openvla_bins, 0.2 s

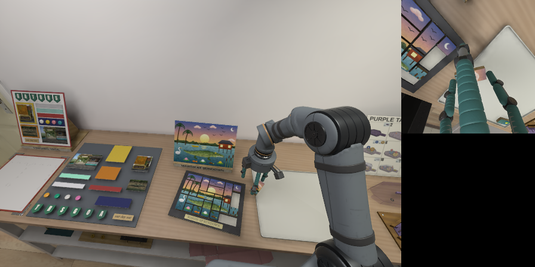R 232 217 802, 1 73 68, 23 -66 71, 84. Base. Camera 776, 0 -74 -67

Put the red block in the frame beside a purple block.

91 140 118 128 97 102 161 128 128 128
